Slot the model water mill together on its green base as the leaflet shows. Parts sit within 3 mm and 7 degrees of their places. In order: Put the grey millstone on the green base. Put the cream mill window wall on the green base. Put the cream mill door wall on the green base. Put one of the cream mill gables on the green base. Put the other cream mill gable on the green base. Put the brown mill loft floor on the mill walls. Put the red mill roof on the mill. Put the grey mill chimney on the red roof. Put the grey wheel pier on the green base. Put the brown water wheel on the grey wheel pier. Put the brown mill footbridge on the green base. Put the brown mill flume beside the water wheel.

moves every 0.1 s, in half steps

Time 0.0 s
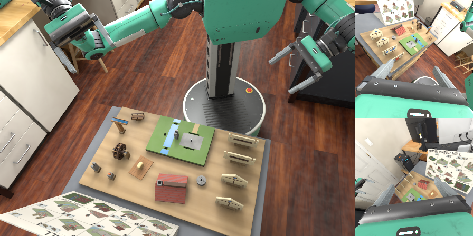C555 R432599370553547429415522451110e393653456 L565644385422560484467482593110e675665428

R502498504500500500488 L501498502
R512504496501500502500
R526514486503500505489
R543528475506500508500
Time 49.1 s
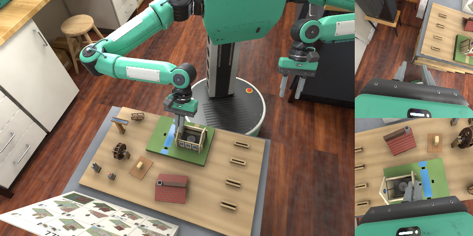C555 R480689367485590459406500534004e404648428 L579669384487584448403499523040e679622422

R502508504
R501506502
hold
hold
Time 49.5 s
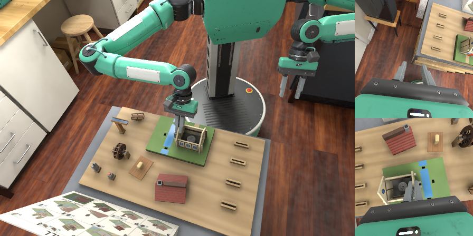C555 R480690367485590459406500534004e404647428 L579669384487584448403499523040e679622422

R501500502500500500510
hold
hold
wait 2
R501498502
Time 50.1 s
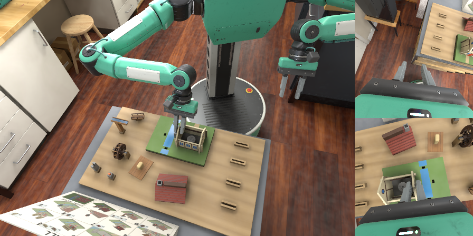C555 R480691367485590459406500534014e404648428 L579669384487584448403499523040e679622422

hold
hold
R501484502
R501468502
R501452502
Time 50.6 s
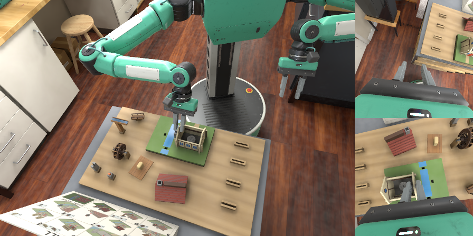C555 R480686367485590459406500534014e404647427 L579669384487584448403499523040e679622422

R495440498500500500504
R472450481500504500500
R446468463500508500505
R431490451500510500500
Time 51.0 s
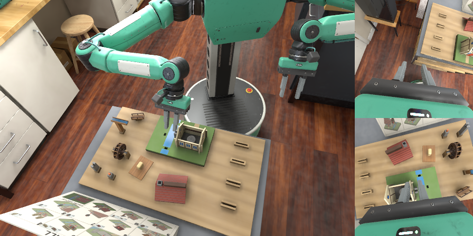C555 R471677361483590460407500538021e402643429 L579669384487584448403499523040e679622422

R424508447498512501504
R424520447498512501500
R425524449500510500505
R428532450500510500500
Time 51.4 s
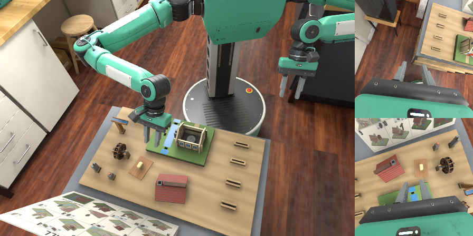C555 R454682349480590461411500546030e400642434 L579669384487584448403499523040e679622422

R432540452498510501504
R439552458498508501500e499506503
R450556465498508501500
R469550480
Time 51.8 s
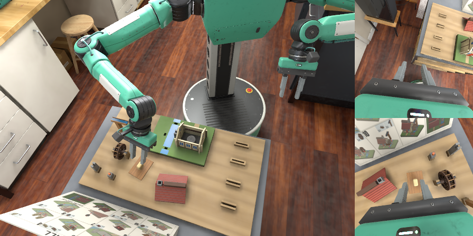C555 R441694340477590463414500551034e399644435 L579669384487584448403499523040e679622422

R487540493
R497522499
hold
R504498503
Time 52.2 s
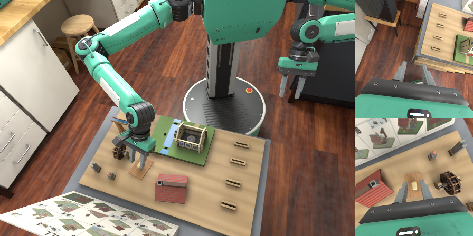C555 R440699339477590462414500551034e399645436 L579669384487584448403499523040e679622423

hold
hold
hold
R501516502499502498500
R501536502
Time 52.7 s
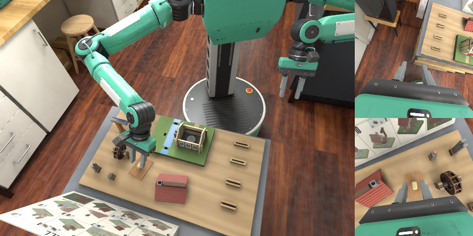C555 R440700339477590462414500552034e399646436 L579669384487584448403499523040e679622422

R501538502
R503532501
R504516503
hold
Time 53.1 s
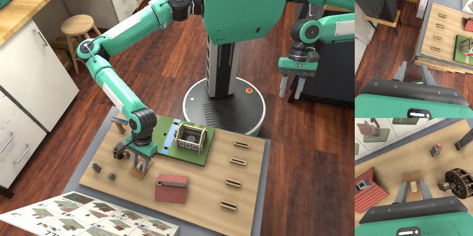C555 R440708339477590462415501552034e400648435 L579669384487584448403499523040e679622422

hold
R501498502500500500466
hold
hold
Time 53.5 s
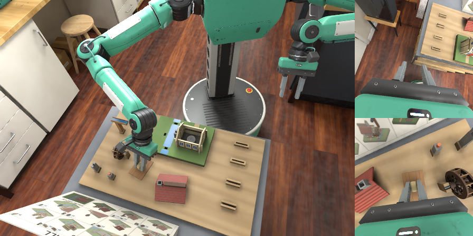C555 R440708339478590462415501552015e400648435 L579669384487584448403499523040e679622422

hold
R501496502
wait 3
R504476503500498500500
R509452504500494500500
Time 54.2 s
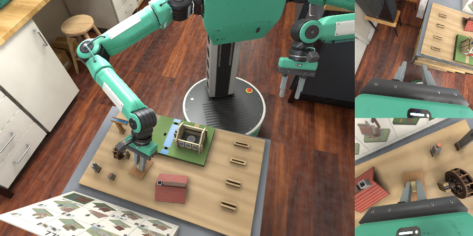C555 R441706339478590462414501552015e400648436 L579669384487584448403499523040e679622422

R524432512500476500500
R544424519502458499500
R559430525502446499500
R565444529503440501500
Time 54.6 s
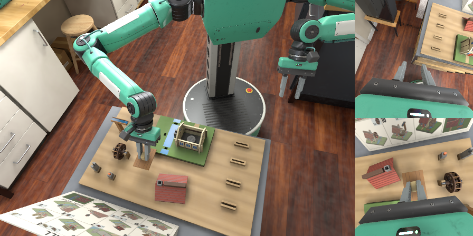C555 R449691343489590458403500525015e397643438 L579669384487584448403499523040e679622423

R565454529504438500500
R566460531504438500500e499484498
R565468533504438500500
R564472532503438501500
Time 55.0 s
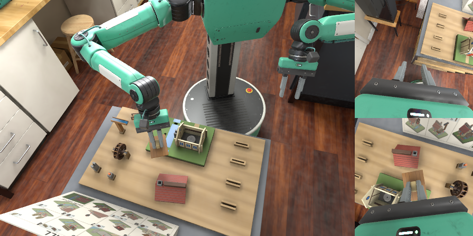C555 R464682349508591460403499478015e397640439 L579669384487584448403499523040e679622422

R565474533503436501500
R563476534504438500500
R563480534503438501500
R563484534503438501500
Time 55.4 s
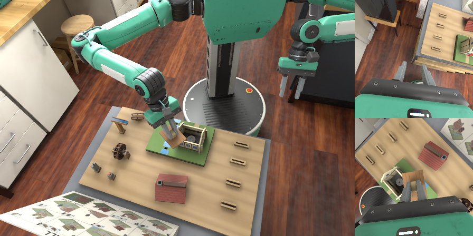C555 R478678356525592470424499435015e398640436 L579669384487584448403499523040e679622422

R562488535504438503500
R559494534502440504500
R546508527501452502500
R534520521501466502500
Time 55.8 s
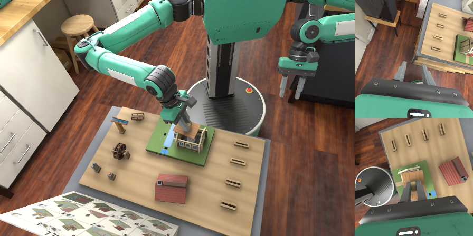C555 R490677363532593485459499409015e402642430 L579669384487584448403499523040e679622422

R517514511500484500500
R505502504500496500500
hold
R501498502
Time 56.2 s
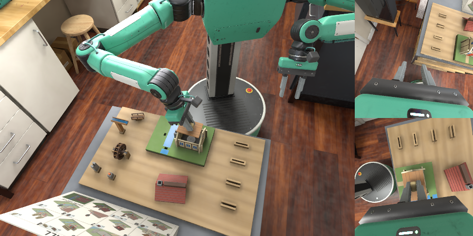C555 R492679364533593487466499406015e403643428 L579669384487584448403499523040e679622422

hold
R501502502
R501508502e498498501
R500510500
